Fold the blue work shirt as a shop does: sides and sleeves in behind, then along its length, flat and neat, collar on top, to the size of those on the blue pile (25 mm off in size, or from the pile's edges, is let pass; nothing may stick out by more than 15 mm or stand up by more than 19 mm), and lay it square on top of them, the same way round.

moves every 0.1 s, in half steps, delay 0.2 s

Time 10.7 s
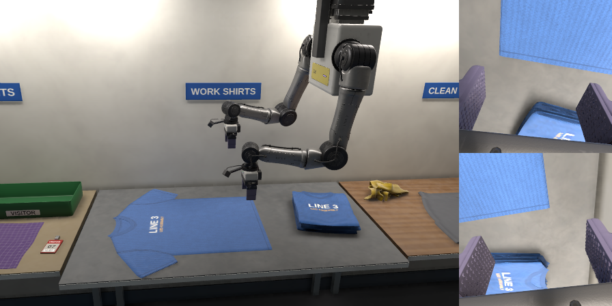C521 R505660700501600500487500599094e576629736 L524681603500600500487500599094e606634599

hold
B505500500
B518500500
B534500500
B545500500
B547500500
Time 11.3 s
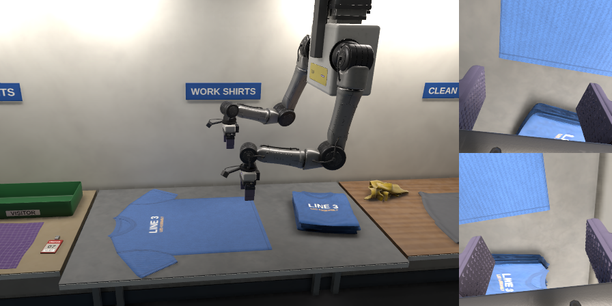C521 R501661699501600500487500599094e574629736 L521681603500600500487500599094e603634599

B540500500
B521499500
B505499502
B498500507
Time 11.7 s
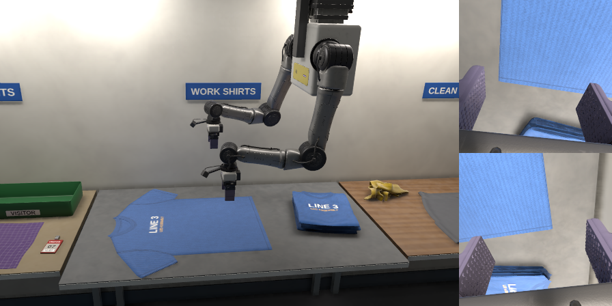C521 R482660697500600500487500599094e555629733 L501680600500600500487500599094e585634596

B498501515
B499500525
B500500534
B500500542
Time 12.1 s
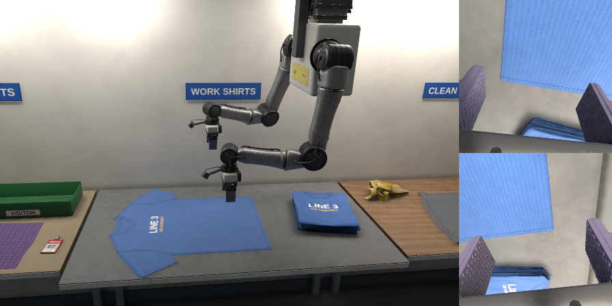C521 R481660692501600500483500599094e551629731 L504681597500600500483500598094e586634596

B500500550
B500500557
B500500564
B500500569
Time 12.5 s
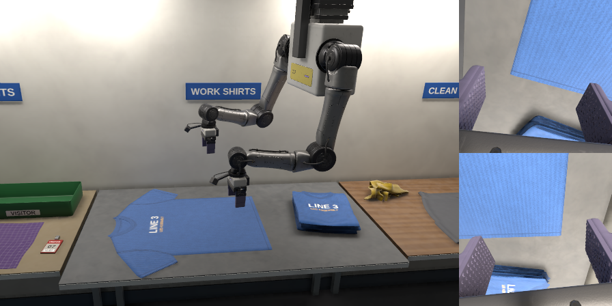C521 R477660675501600500469500595094e541629724 L514681584500600500469500595094e595634595

B500500574
B500500578
B500500581
B500500583
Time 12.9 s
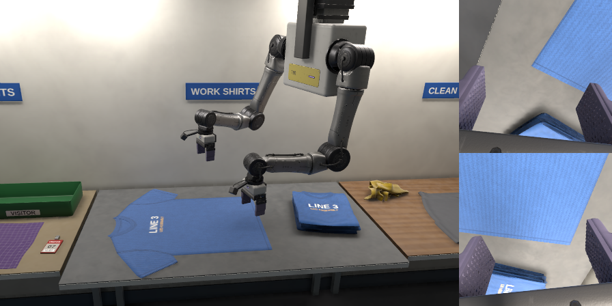C521 R476660652501600500452500588094e532629714 L529681570500600500452500588094e605634595

B500500584
B500500584
B500500583
B500500581
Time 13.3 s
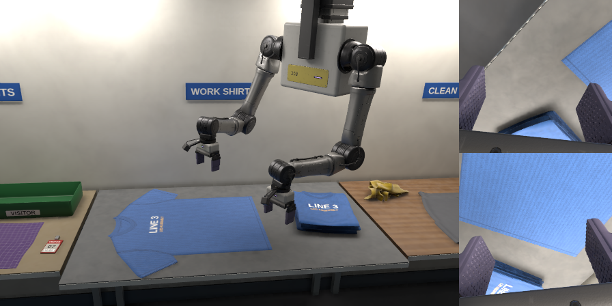C521 R482660619501600501430500571094e518629691 L556681554500600500430500571094e624634600

B500500579
B500500575
B500500570
B500500564
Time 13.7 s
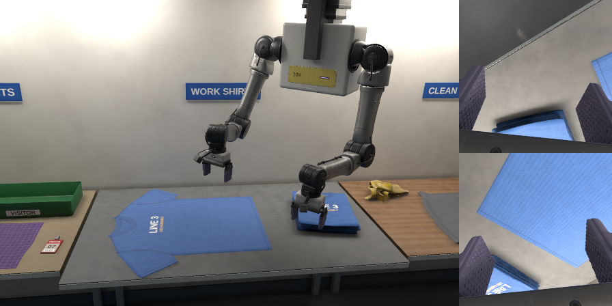C521 R493660596500600501417500556094e513629676 L578681547500600500416500555094e634634605

B500500558
B500500551
B500500543
B500500535
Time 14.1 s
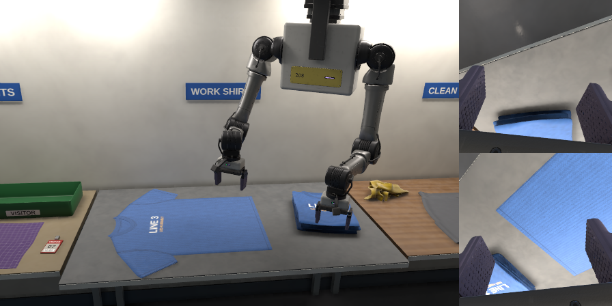C521 R506660577500600501408500539094e511629659 L599681546500600500408500539094e643634613

B500500527
B500500518
B500500509
hold
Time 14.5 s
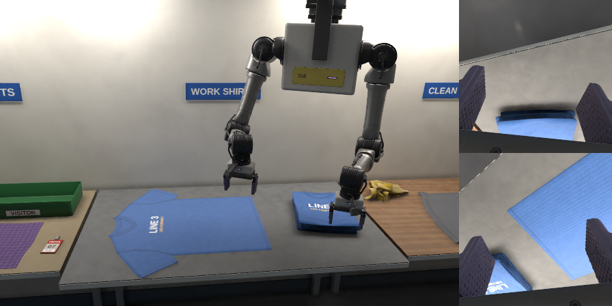C521 R514660569500600501405500530094e512629650 L610681546500600500404500530094e648634618

hold
R493500503500504500500 L495498505500504500500
R485498505500508500500 L488494512500508500500
R474496512500512500500 L478490522500512500500
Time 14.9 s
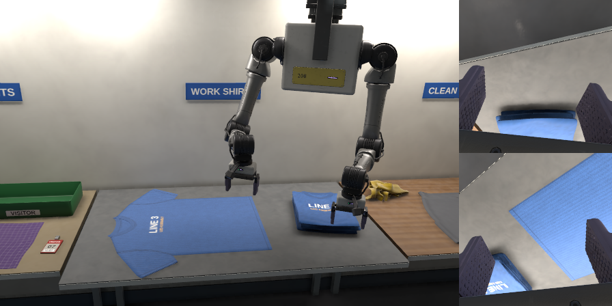C521 R515660568500600501404500530094e512629648 L611681546500600500404500529094e649634619

R463496514500516500500 L468488529500516500500
R450494518500522500500 L458484539500522500500
R441492522500528500500 L451480546500528500500
R434492527500530500500 L446478551500532500500
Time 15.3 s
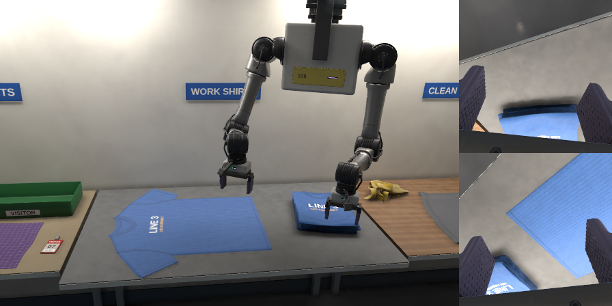C521 R509660571500600501408500539094e510629650 L606678551500600500408500539094e648634621

R430494526500532500500 L443476555500532500500
R428492526500534502500 L441474557502532500500
R430492526500534502500 L442476555502532500500
R430492528500532500500 L442476555500534500500
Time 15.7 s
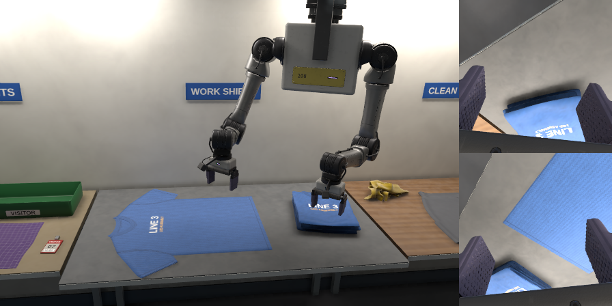C521 R495658576501600500419500559094e507628654 L594673562500600499419500558094e647634625

R430492528500532500500 L442476555500534500500
R430492526500532500500 L442476555500534500500
R430492526500532500500 L442476555500532500500
R430492526500532502500 L443474555502532500500
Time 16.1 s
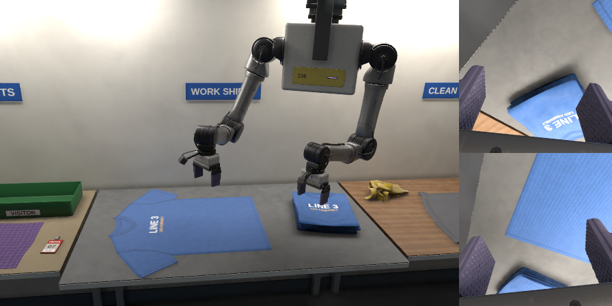C521 R478656582501600500438500579094e503627658 L580668576500600500438500579094e642634627

R430492528500534502500 L443474555502532500500
R430492526500534500500 L442476555500534500500
R430492526500532500500 L442476555500534500500
R433490525500530502500 L444476553502532500500
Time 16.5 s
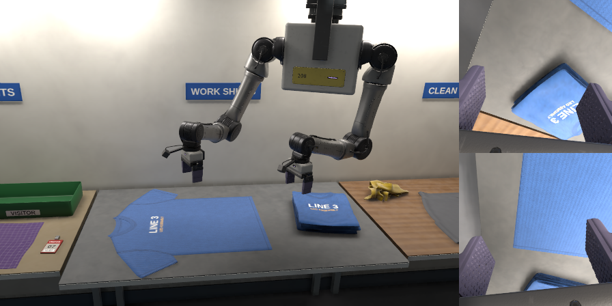C521 R463654588501600500459500591094e500625659 L568662587500600500459500591094e637633628

R437492523500530502500 L448478550502528500500
R446494521500526500500 L456482543500524500500
R456496517500520500500 L463484534500520502500e482496489
R470496511500514500500 L475488524500514502500e491496480
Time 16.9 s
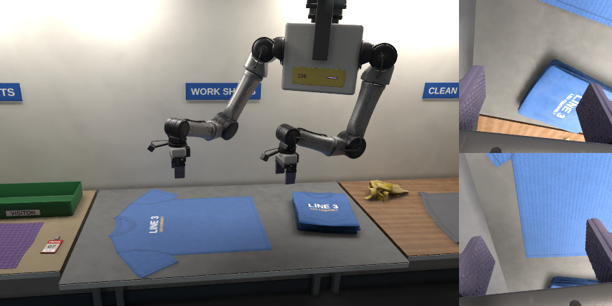C521 R451653593500600500478500597094e497624659 L558658597500600500477500597094e631632628

R481496507500508500500 L485494514500510500500e495498481
R491498505500504500500 L493498507e496498489
R498500502
hold
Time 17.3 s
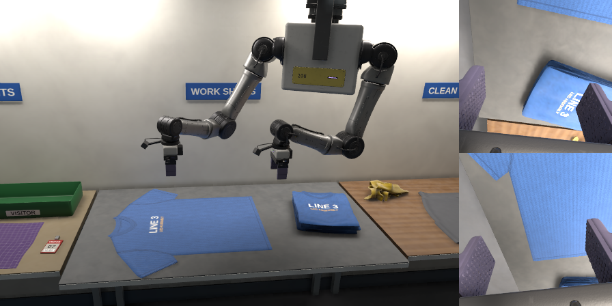C521 R445652595501600500487500599094e495623658 L553656601500600500487500599094e629631625

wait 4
R500500498
hold
hold
hold
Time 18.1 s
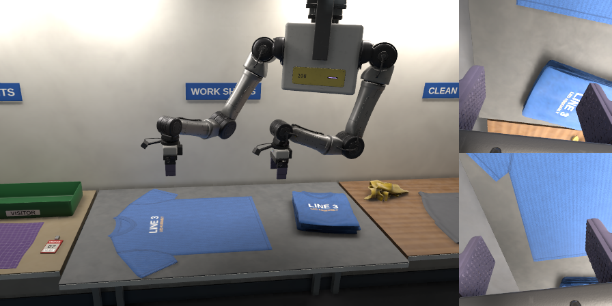C521 R445652595500600500487500599094e494623658 L553656601500600500487500599094e628631625

R492500501500500502500 L497500504
R482502501501500504496 L497500506500500500496
R467502500501500506500 L493500507e497500495
R458502499499500508492 L490500508500500500492e498498487
R441502498498500510500 L488502510e496498487
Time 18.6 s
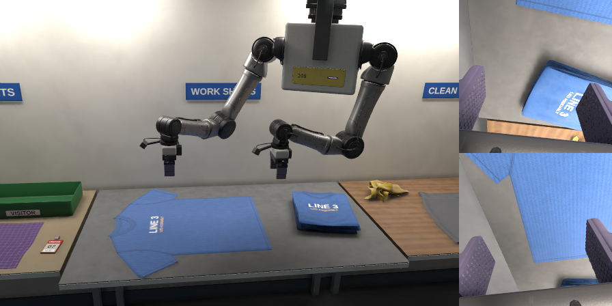C521 R443652595498600500487500599094e493622658 L553656602500600500487500599094e628631625

R435502499498500512500 L487502514e497498485
R455502500 L490500508e503496460
R484500501499500504500 Le512492433
Le514488421
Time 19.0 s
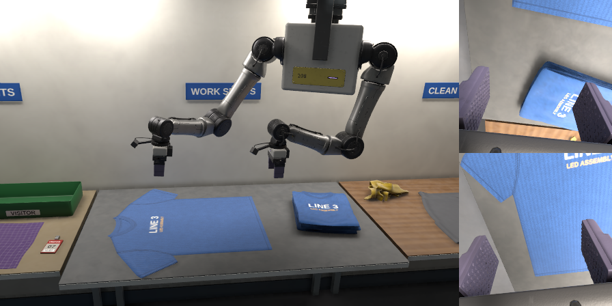C521 R431653594491600499487500599086e488618656 L550656605500600500487500599086e628631620

Le510484419
Le506480418
L500500500e505474418
Le500468421
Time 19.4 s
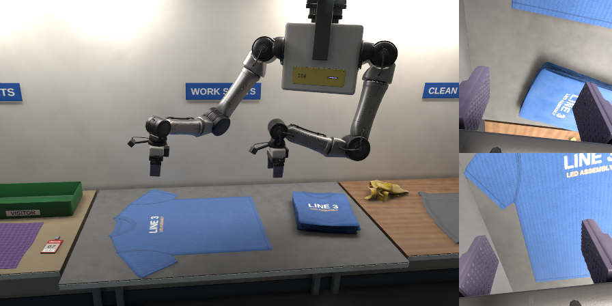C521 R430653594490600499487500599086e488618656 L550656605500600500487501599086e630627603

Le496464422
Le491458423
Le489454427
Le484450430
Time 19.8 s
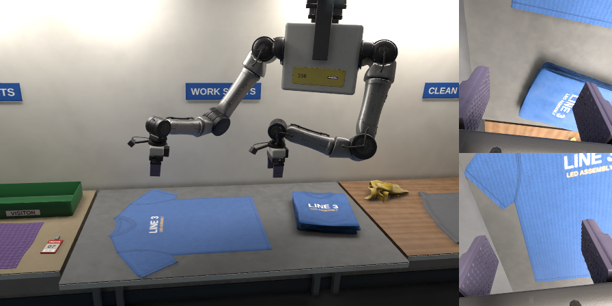C521 R430653594490600499487500599086e488618656 L550656605500600499487501599086e630622590

Le482446432
R490502498500500502495 L498500502502500500495e478446443
R458502499499500506500 L490500508e475462469
R429504500500500512491 L485500514502500500491e475482492
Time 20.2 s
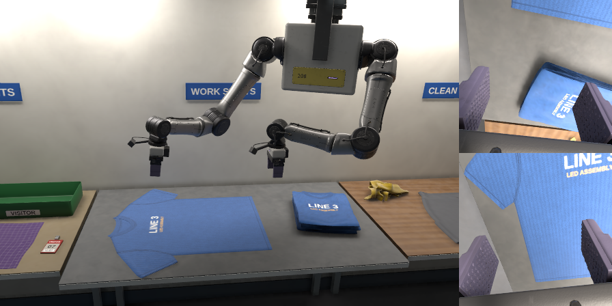C521 R430653594491600499487500599086e488618656 L550656605500600499487501599086e626612575

R415502499499500516500 L483500517e479496504
R415504497497500516486 L484502520500500500495
R415504499497500516500 L485502518
R415504499499500516496 L483502517500500500496
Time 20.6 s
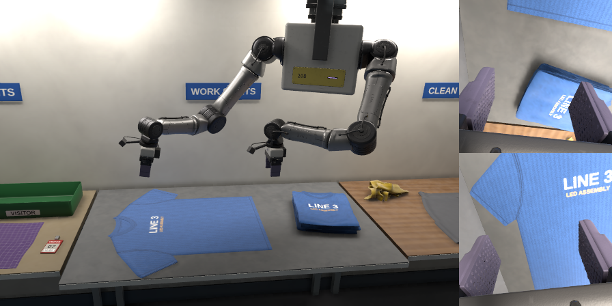C521 R418654594483599498487500599077e482614653 L548656607500600500487500599077e621607572

R419502498499500516500 L483502515
R425502499498500514500 L485502516500500500497
R437502501498500512500 L487502514
R451502499498500510496 L490500510
